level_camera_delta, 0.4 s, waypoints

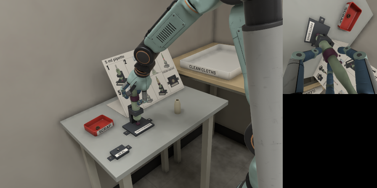R -68 433 825, -27 87 41, -49 -49 72, 49, tips 0 -32 147, 28 16 147, -28 17 147. Base. Camera 1351, -4 46 89, 100 10 0

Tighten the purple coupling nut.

R500500502500454500500t500500500i500500500m499500500 B499500500
